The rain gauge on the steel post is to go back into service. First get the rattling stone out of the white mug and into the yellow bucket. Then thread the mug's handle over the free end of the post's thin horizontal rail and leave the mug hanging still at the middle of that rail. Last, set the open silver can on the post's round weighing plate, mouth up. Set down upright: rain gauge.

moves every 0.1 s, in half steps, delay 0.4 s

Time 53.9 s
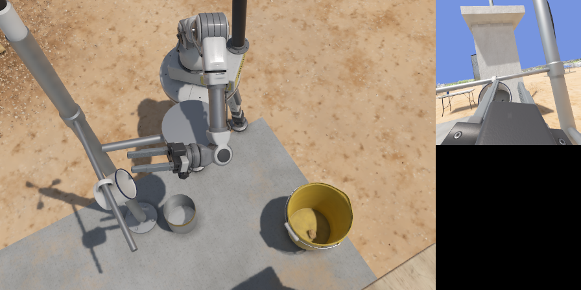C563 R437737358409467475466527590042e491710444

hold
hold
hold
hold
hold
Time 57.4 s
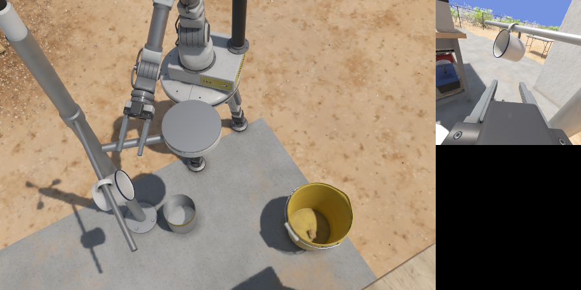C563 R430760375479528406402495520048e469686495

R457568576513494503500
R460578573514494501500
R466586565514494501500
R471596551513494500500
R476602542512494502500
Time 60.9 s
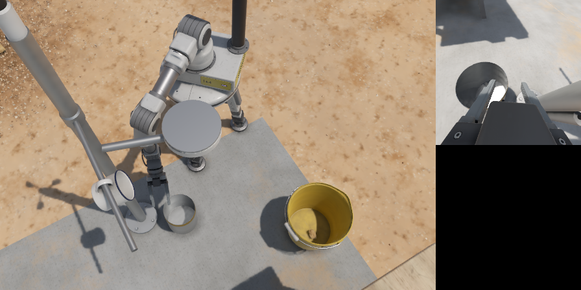C563 R427929391509571430401499487057e430800426

R504520488498496499496
R509540476498492499493
R510552472500490500500
R508556471500492500497
R507556472
R507550475500498500500
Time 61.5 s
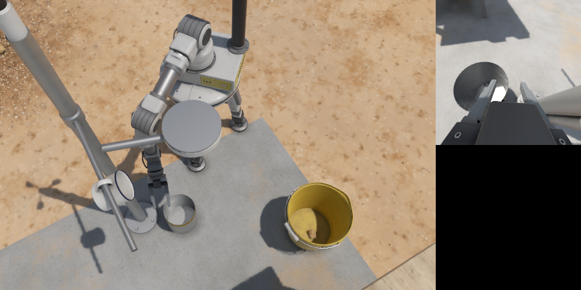C563 R428933389511571430401500484050e431802427

R505540481
R503530487
R501516493
hold
hold
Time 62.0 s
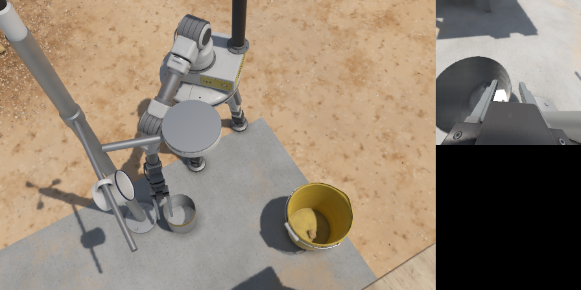C563 R430947381515570431402500479047e434817432

R500498500500500500460
R500500500500500500460
R500500500500500500461
hold
hold
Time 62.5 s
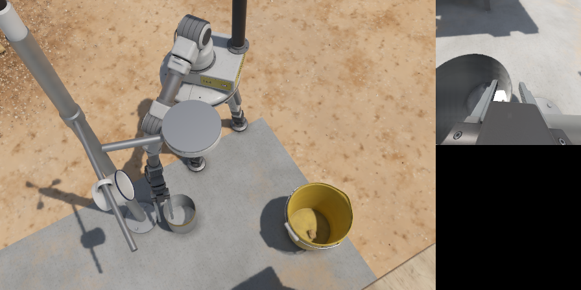C563 R431950380515570431402500479046e436821434

hold
hold
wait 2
R500490500
R499478502
R493452505
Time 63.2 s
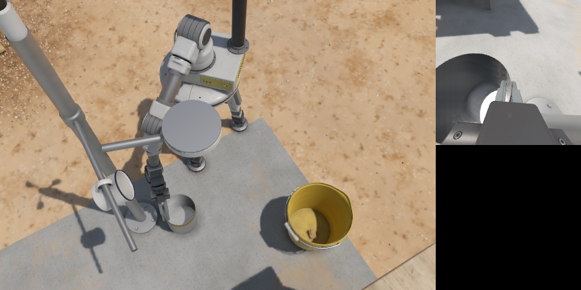C563 R431950380515571431402500479009e436821433

R486426514500498497500e484426469
R478406524
R475400531
R475394531
R476394530
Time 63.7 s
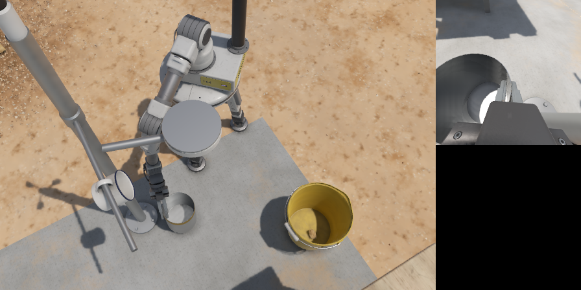C563 R429943381514570430402499479009e435816431

R477392528
R479390529
R480390528e492400504
R483392527
R484392526
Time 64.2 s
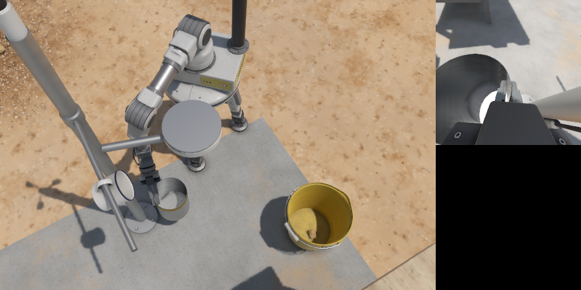C563 R424918388515571431402500479009e429789425

R484400523
R490438515
R496478505
R500498500
hold
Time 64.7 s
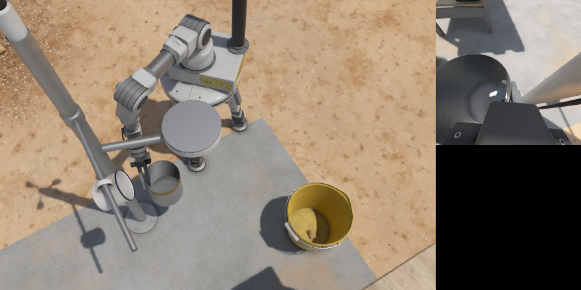C563 R418886397515571431402500479009e427761426

hold
hold
R499482504
R495460509500498497500
R491428518e511434519
R488404524e517412529
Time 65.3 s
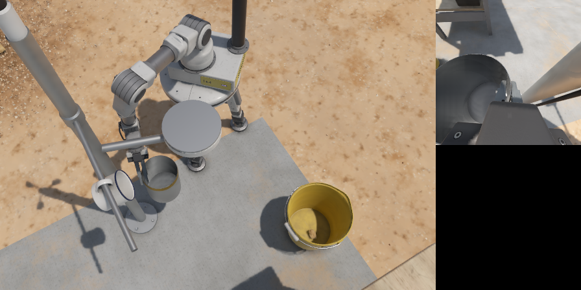C563 R417881398515570430402499479009e426754428

R486392524
R483392525
R486392524
R486390524
R486390524
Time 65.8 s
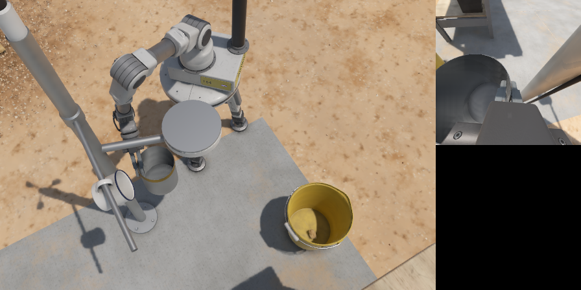C563 R416866401516570431403500478009e429740433

R487392523e543418565
R487392523
R488390521
R488392521
R489390520
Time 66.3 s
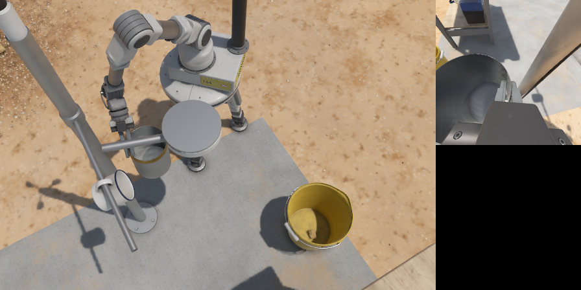C563 R412837408516570431403500478009e436714449

R492388519
R495390516
R496388515
R499390514
R503386513
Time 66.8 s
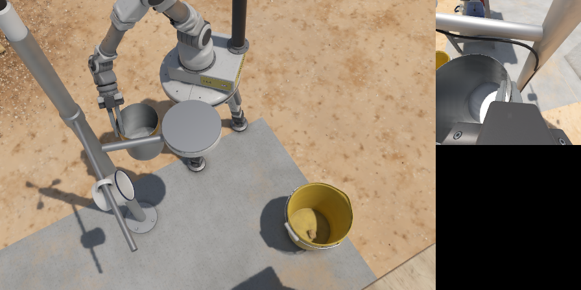C563 R408804415516570431403500478009e450695471

R506388512
R512388507
R517390504
R526390500
R533394494
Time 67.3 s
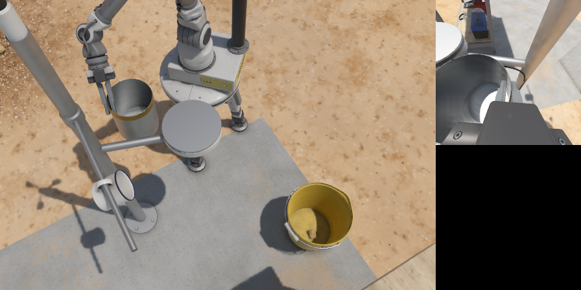C563 R408774419516570431403500478009e463687494

R548402482
R560414474500498497500
R574430465
R584448457
R591464450
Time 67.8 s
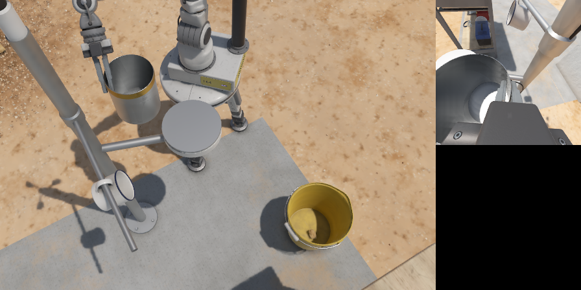C563 R415745419516570431402500478009e472687513

R592476446e504502514
R590490449
R584500452501498498500
R570514461
R559524468500498497500
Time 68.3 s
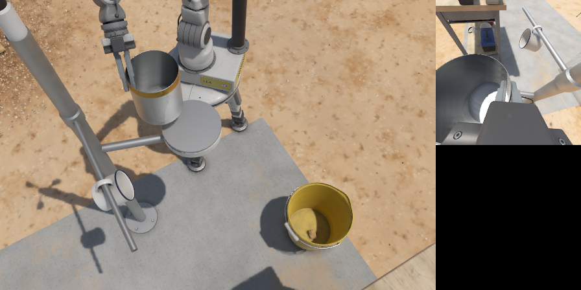C563 R434730409516570431403500477009e477688521

R535522482
R511516496
R502508501
hold
hold
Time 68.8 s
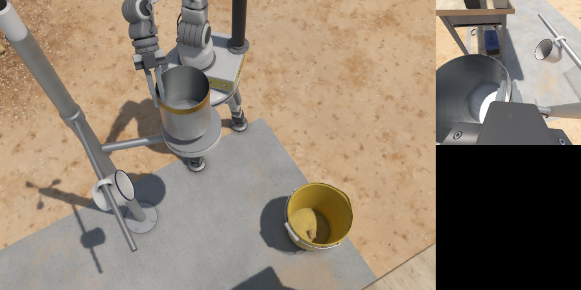C563 R456732397517570430403500477009e478688520

R500514500503500497500
R503528500504500495500
R503532500504500495500
R503526503
R502520501503500497500
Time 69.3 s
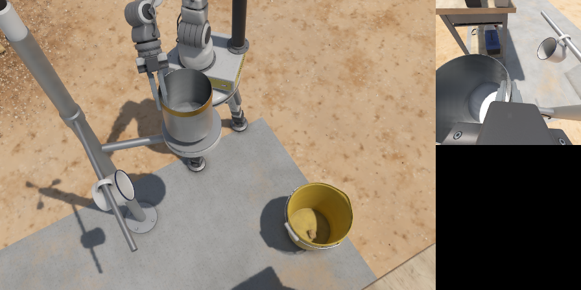C563 R457735396517570431403500476009e478688520

R502514501
hold
hold
R500508500500500500537
hold
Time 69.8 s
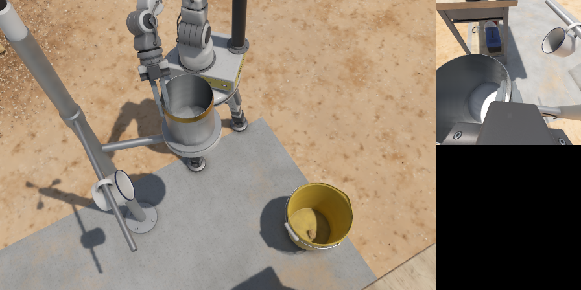C563 R458742396519571432403503476009e477687519

hold
hold
hold
hold
R499498502
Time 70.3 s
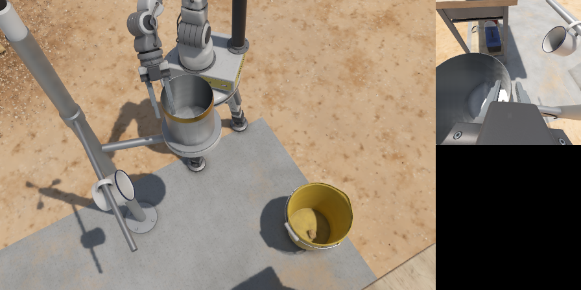C563 R458743396518571432403503476039e477687518

R499484507
R497468513
R494454521
R493446525500500500503
R492438529e502506522
R491432534
R490428538
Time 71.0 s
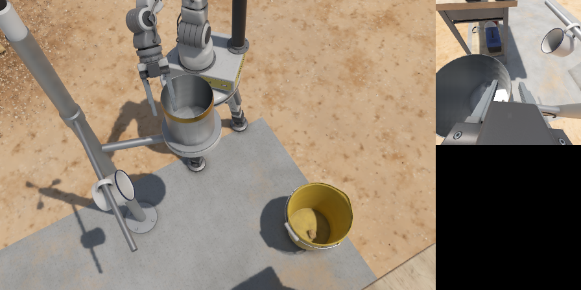C563 R457740398518571432403503476046e478688520

R489426540
R489432540
R490442535
R494466521
hold
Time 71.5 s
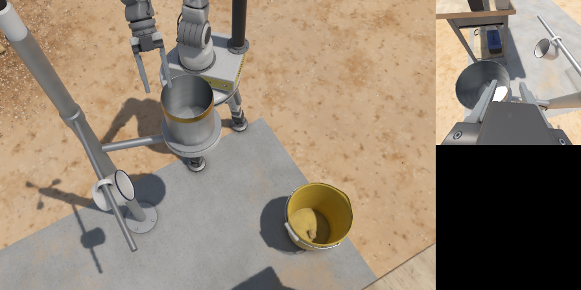C563 R455725405518571432403503477049e480689526

hold
hold
hold
hold
hold
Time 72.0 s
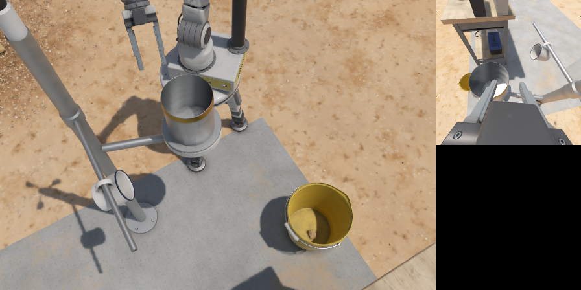C563 R453710414518571432403503477049e481690528

hold
hold
hold
hold
hold
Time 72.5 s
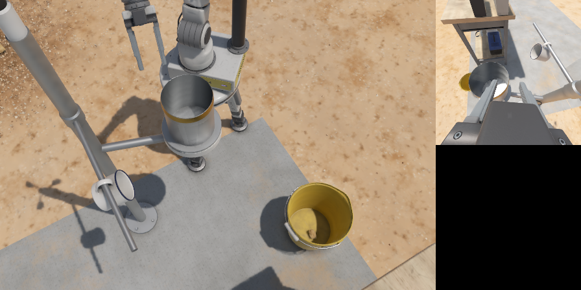C563 R453710414518571432403503476049e481690528

hold
hold
hold
hold
hold
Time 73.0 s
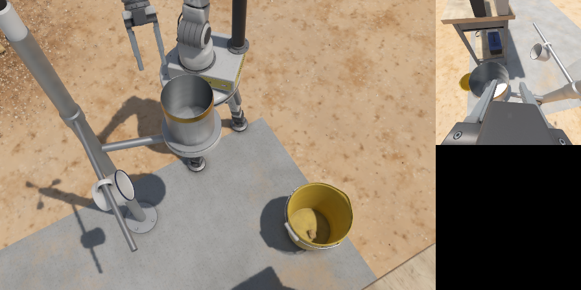C563 R453710414518571432403503476049e481690528

done
